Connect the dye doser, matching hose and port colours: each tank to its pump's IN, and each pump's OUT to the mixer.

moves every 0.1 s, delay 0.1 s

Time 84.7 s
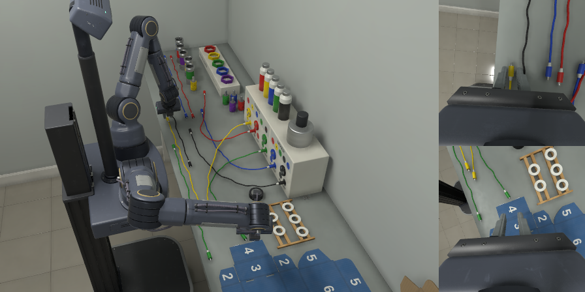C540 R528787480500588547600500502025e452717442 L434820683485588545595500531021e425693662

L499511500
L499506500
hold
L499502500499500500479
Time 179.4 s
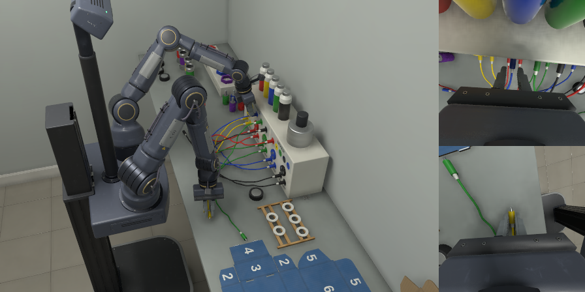C540 R491818526504597474401500484013e475686535 L533783644524597508532500405024e447699654

R508463509500482500500 L480487498500482500500
R510464510500481500500 L477493501500480500500
R511467511500482500500 L473501503500481500500
R512469513500482500500 L470506504500481500500
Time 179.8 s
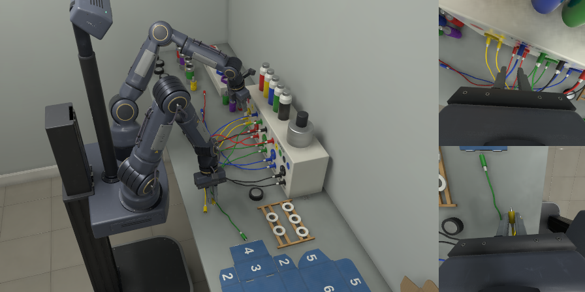C540 R495803530510597476409500459013e464678519 L524778643522597514556499417024e441692650

R513471516500482500500 L468510506500481501500
R514473517500481500500 L468511506500481501500
R516476518500481499500 L468513507500481500500
R517480519500482499500 L468513506500481500500e489494500
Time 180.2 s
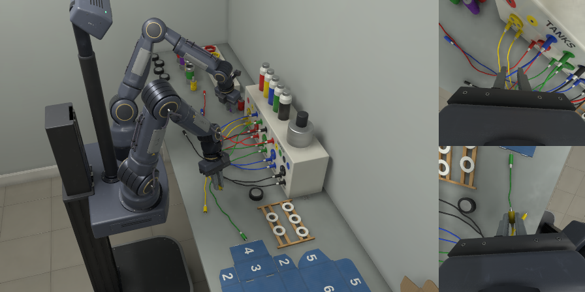C540 R501791537517597480424500436013e458675510 L511783646516597520577500436024e435688648

R518483521500482500500 L468514506500481500500
R520485523500482500500 L467515507500481500500
R521488524500482500500 L467515507500482500500
R522490526501482500500 L467515506500481500500
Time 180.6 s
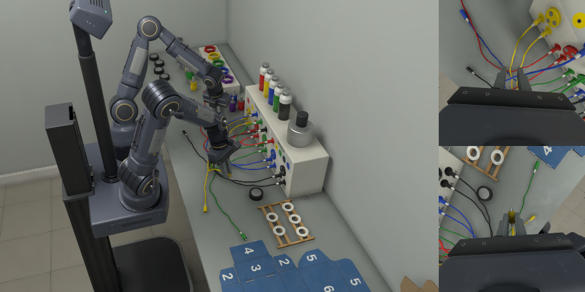C540 R509784546522596485443500418013e458675510 L497789649511597523592500460024e430685647

R524493528501481500500 L467516506500481501500
R525496529500482500500 L468516506500482500500
R526498531500482499500 L467516507500481500500
R526499531501481499500 L468516507500481500500
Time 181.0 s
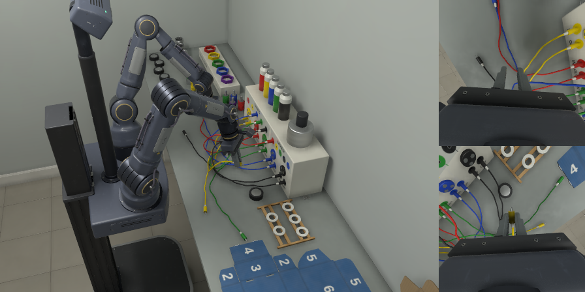C540 R521782560525597492471500404013e466678517 L482797652503597525600500491024e427683646

R527500531501481500500 L467517506500481500500
R526500531500482500500e524514512 L467517505500481500500
R526501531500482499500 L467518506500481501500
R526502530501482499500 L468519506500481501500
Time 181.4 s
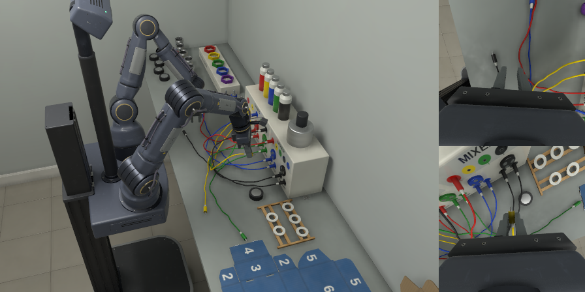C540 R533782574526597499498500400013e475684523 L468805655495597525598500519024e427683646

R527504529501482500500 L470519505500482500500
R526506526500482500500 L474518504500484500500
R522510518500485500500 L482515503500487500500e509507506
R518512509501489499500 L490512501500491500500
